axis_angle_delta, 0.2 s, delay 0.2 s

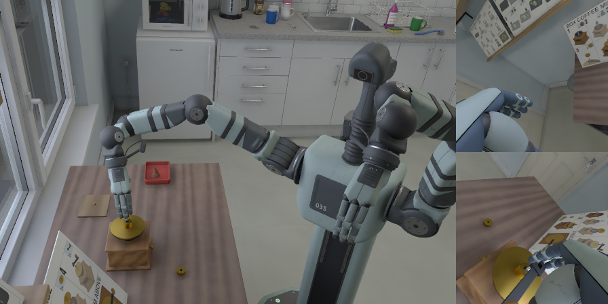R 419 -539 188, -15 -2 -99, 65 75 -11, 81, tips 14 -19 99, 18 80 107, 3 96 103, -11 94 101. L 452 109 505, 0 0 -100, -100 0 0, 81, tips 13 10 103, 18 -89 104, 3 -89 105, -11 -90 102. Base. Camera 1088 230 1023, -71 -45 -54, -57 82 7

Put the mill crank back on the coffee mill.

right position: -0.2 0.2 -0.8; rotation: 0.84 0.47 0.26 1.9; gripper: 8.0; thumb: -0.3 0.4 0.1; index: 0.0 0.0 0.0; middle: 0.1 -1.1 0.2; ring: 0.1 -0.9 0.3
left position: 0.0 0.1 0.0; rotation: -0.86 0.50 0.08 0.1
base: 0.0 0.0 0.0
